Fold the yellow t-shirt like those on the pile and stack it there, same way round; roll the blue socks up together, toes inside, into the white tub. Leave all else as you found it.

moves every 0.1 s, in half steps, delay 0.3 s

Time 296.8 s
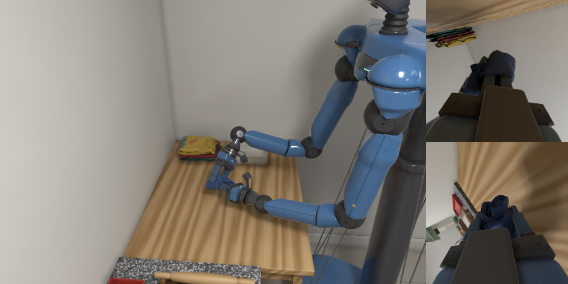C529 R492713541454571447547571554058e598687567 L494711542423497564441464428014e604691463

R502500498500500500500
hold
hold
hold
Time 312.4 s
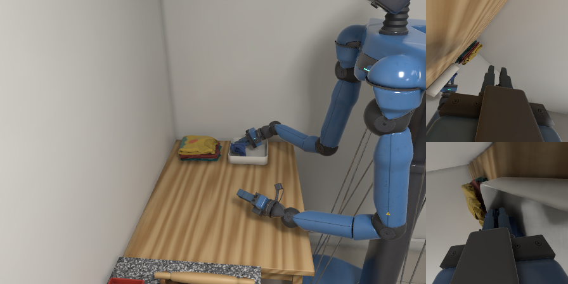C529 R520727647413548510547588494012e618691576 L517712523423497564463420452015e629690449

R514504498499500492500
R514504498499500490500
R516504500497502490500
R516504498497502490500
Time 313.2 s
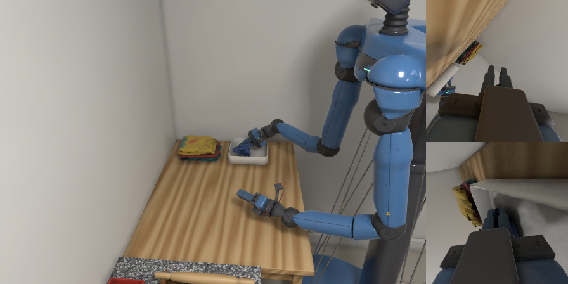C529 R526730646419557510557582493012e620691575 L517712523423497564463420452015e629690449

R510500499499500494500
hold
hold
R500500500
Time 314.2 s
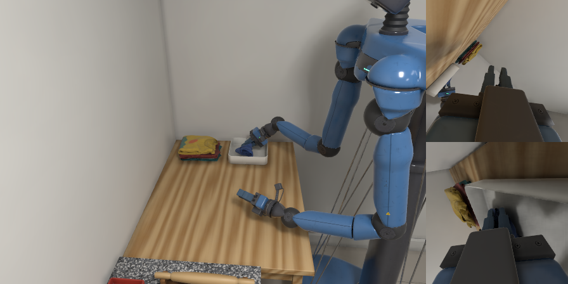C529 R529730646424564509564577492012e620691574 L517712523423497564463420452015e629690449

hold
R500500500500500500507
R498498500
R496496500500500500513
R496496500500500498500
R496494500500500498520
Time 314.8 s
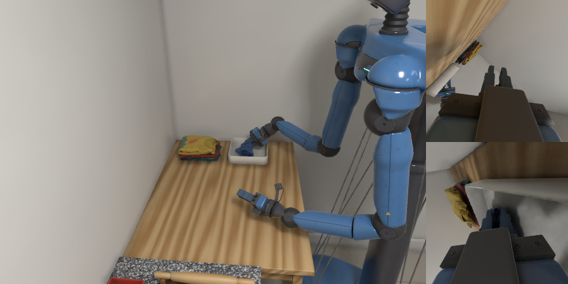C529 R529730646424564509564577492017e620691574 L517712523423497564463420452015e629690449

R496494500500500498500
R496496500500500496527
R496496498500500496500
R496494498500500496506
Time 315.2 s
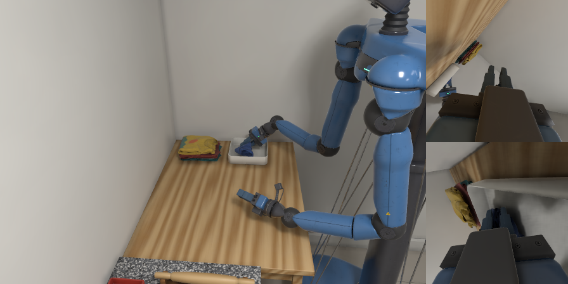C529 R528729646425565509564576492024e619691575 L517712523423497564463420452015e629690449

R496494500499500494500
R496496500499500492507
R496498500499500492500
R498498500499500490505
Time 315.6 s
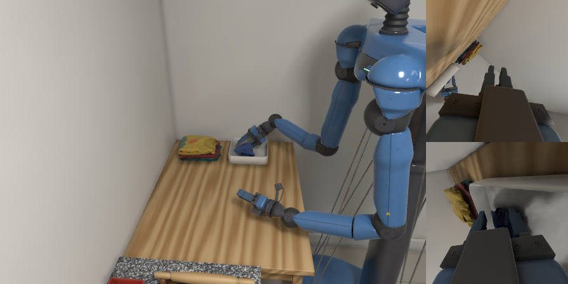C529 R527728646427567509567574492050e618691576 L517712523423497564463420452015e629690449

R498498500499500488500
R498498500499500488504
R500498500499500488500
R500500500499500488504
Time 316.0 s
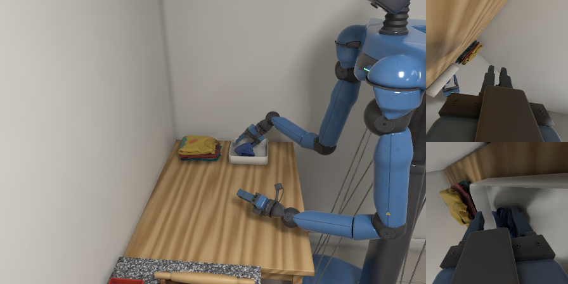C529 R527728646432573508572569491062e616690578 L517712523423497564463420452015e629690449

R500500500498500486500
R500498500498500486500
R500500500498500486500
R502500500499500488500
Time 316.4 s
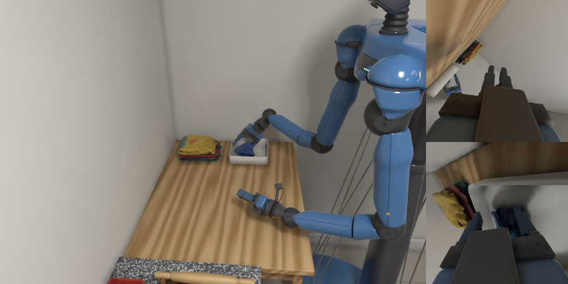C529 R527728646439579508578561490070e614690580 L517712523423497564463420452015e629690449

R502500500499500492500
hold
hold
hold
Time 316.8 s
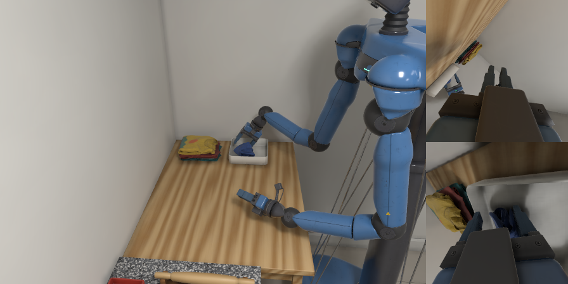C529 R527728646447585507584553489070e611689582 L517712523423497564463420452015e629690449

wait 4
R502500500500498498503
R506500501499498494504
R506500503499500494500
R506500503499500494506
R507500505499500494500
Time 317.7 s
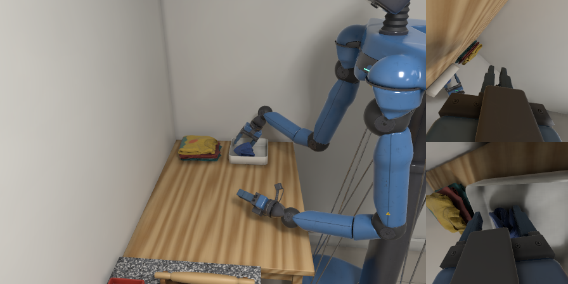C529 R527728646448585506585552490070e610688583 L517712523423497564463420452015e629690449

R507500505499500494500
R505500507499500494500
R505498509500500496503
R505498511500500496500
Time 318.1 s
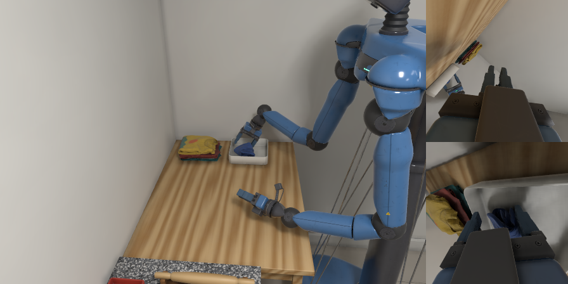C529 R528728647452588506587548490076e609688584 L517712523423497564463420452015e629690449

R507500511500500496500
R505500511500500496500
R505500509500500496500
R505496507500500496500
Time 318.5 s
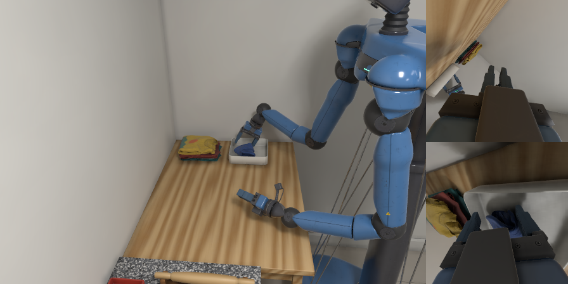C529 R530728649455589505589545489079e608687586 L517712523423497564463420452015e629690449

R505490505500500496500
R502484504500500496500
R502482502500500496500
R502478502
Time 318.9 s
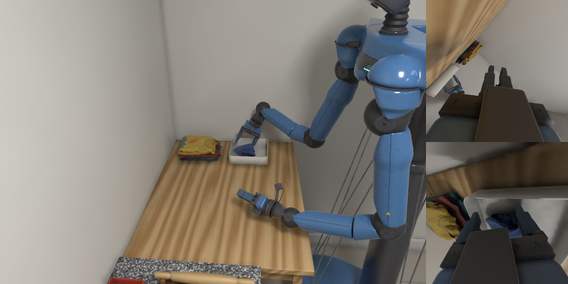C529 R531728651458591505590542489079e607687588 L517712523423497564463420452015e629690449

R502476500500500498500
R502476500
R502476500500500498500
R502474500
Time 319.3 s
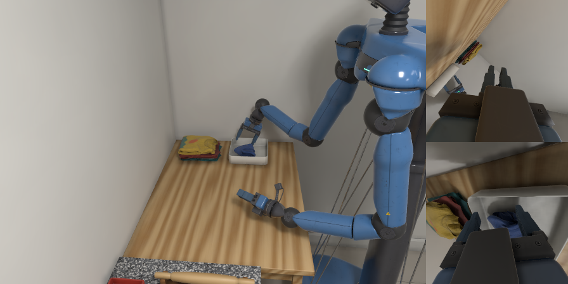C529 R531724651460592505591540489079e606686589 L517712523423497564463420452015e629690449

R502472498500500498500
R502470496
R502468496
R501464494
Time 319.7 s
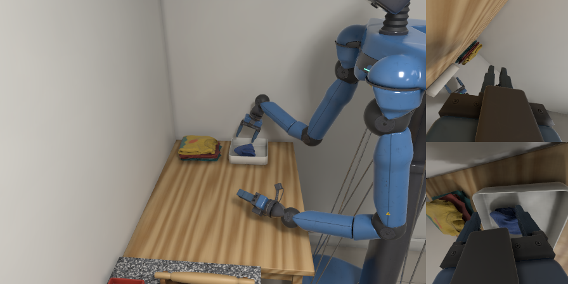C529 R532718651462592505592539489079e605685590 L517712523423497564463420452015e629690449

R499466494500500498500
R500480496
R500492498
hold
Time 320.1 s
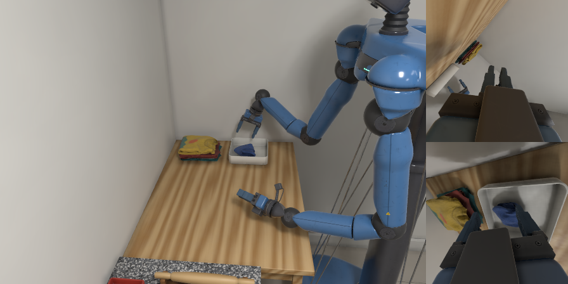C529 R532711650462592505592538489079e604685591 L517712523423497564463420452015e629690449

R500500500
R500500500502498500497
R506500497506488499500
R511500493512480497500
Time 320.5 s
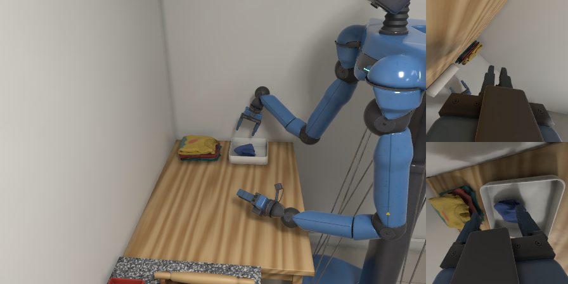C529 R532708650463593505592537489079e603684592 L517712523423497564463420452015e629690449

R513500492513476494500
R513500492513474494495
R513502492513474494500
R511502493512474497497
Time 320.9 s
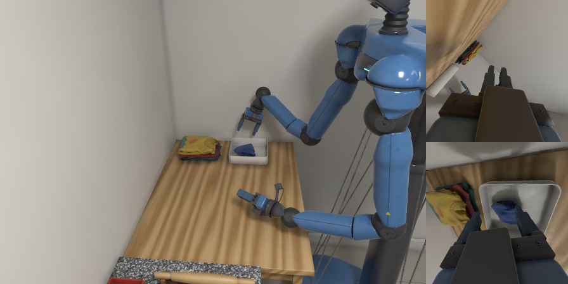C529 R534708649464593506593536501076e604685591 L517712523423497564463420452015e629690449

R511502493512474497500
R513502490511474495497
R513502490511474495500
R513502490509474495497
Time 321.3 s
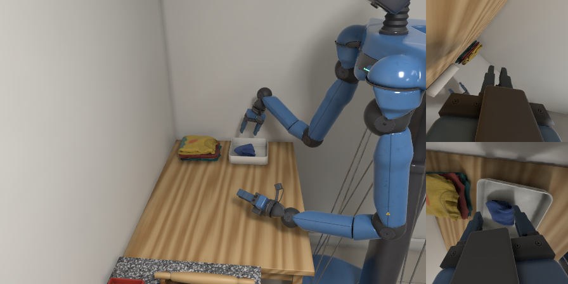C529 R536709647466594508592531523068e605686588 L517712523423497564463420452015e629690449

R511502491509474495500
R511502491509474495497
R513504490507472495500
R513504488507472495497
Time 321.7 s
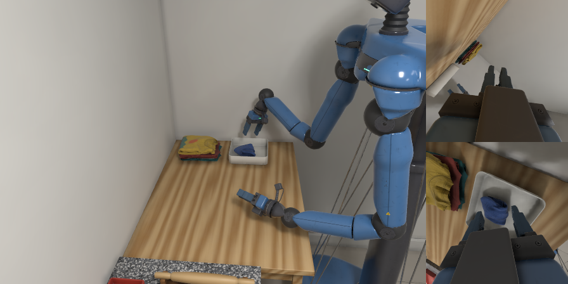C529 R539709645468594509586525544062e607687586 L517712523423497564463420452015e629690449

R513502488509472495500
R513504488509472495497
R512506486507470493500
R512506486507470493500
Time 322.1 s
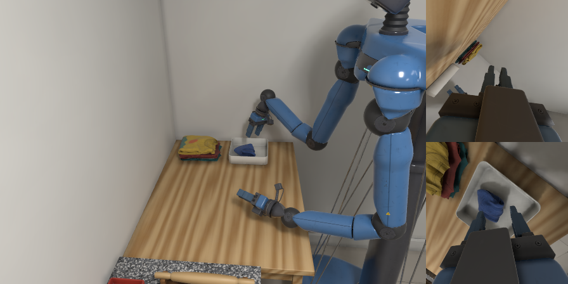C529 R542710643469595509575518563056e609688584 L517712523423497564463420452015e629690449

R513508488509470495500
R511508489507470495495
R511508487507472493500
R511510487507472493497
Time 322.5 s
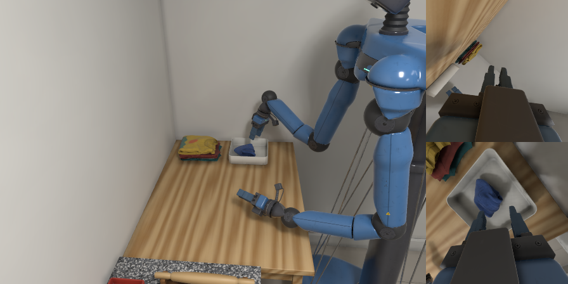C529 R545712640472596509559510580053e610689582 L517712523423497564463420452015e629690449

R511512489505474493500
R511510491503476494497
R511512491503478494500
R509514491503480494500
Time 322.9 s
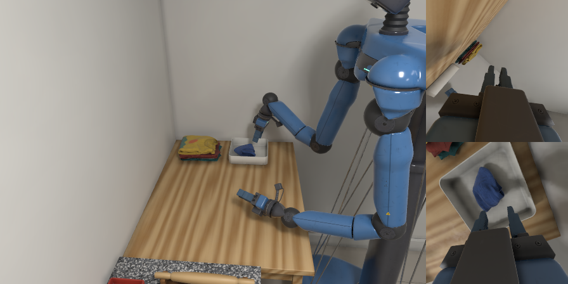C529 R547714637475596508540503591045e612689580 L517712523423497564463420452015e629690449

R507518491501484492500
R507522493499484492496
R507526493497484490500
R507530493497488490500
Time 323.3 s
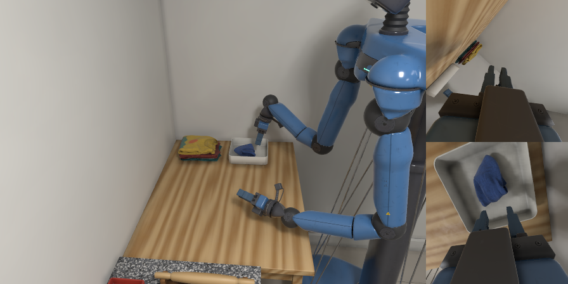C529 R549717635478597506525499597042e613690578 L517712523423497564463420452015e629690449

R505530495497490492500
R505528495497492492500
R502522498499496492500
R500520500499500494497
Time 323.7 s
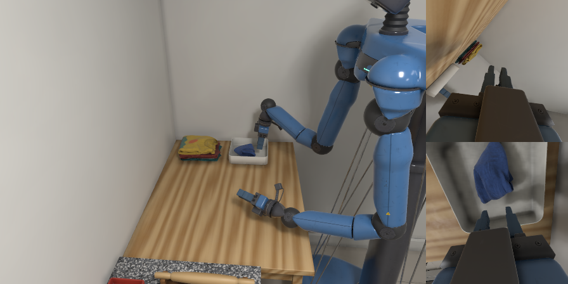C529 R551723634485599502514500599038e613690578 L517712523423497564463420452015e629690449

R500520500500502496497
R500520500500500496500
R500518500499500494497
R500514500
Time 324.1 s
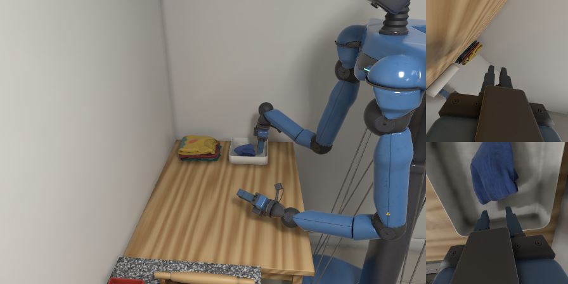C529 R551729633490600501512500599038e612690579 L517712523423497564463420452015e629690449

R498512500500500496500
R498508500
R496504500500500498500
R494502501500500498500
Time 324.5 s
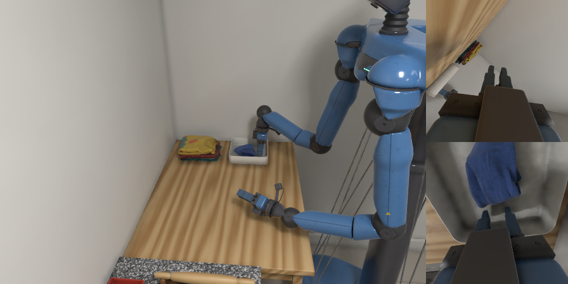C529 R551732633493600500512500599035e612689579 L517712523423497564463420452015e629690449

R492502501
R492502501500500498500
R490500501
R490500501
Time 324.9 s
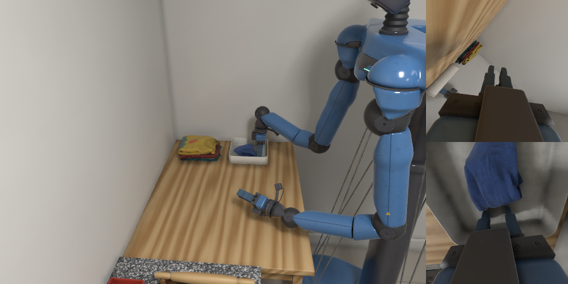C529 R550733633495600500512500599035e610689580 L517712523423497564463420452015e629690449

R492500501
R492500501
R490500501
R490498501
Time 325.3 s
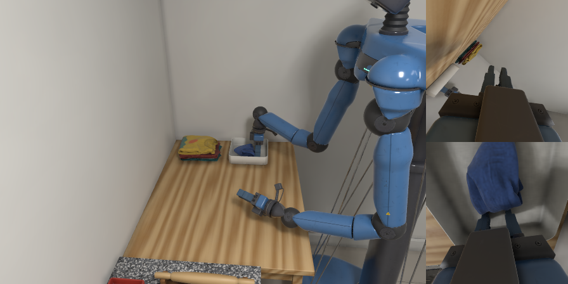C529 R548734634496600500512500599035e609689581 L517712523423497564463420452015e629690449

R490498501
R492500501
R492500501
R492500499
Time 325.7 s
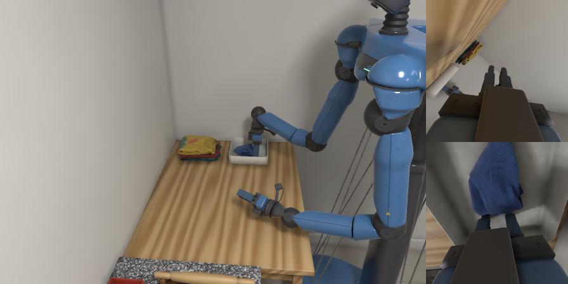C529 R546734634496600500512500599035e607688582 L517712523423497564463420452015e629690449

R490500501
R490498501
R490498501
R490500501
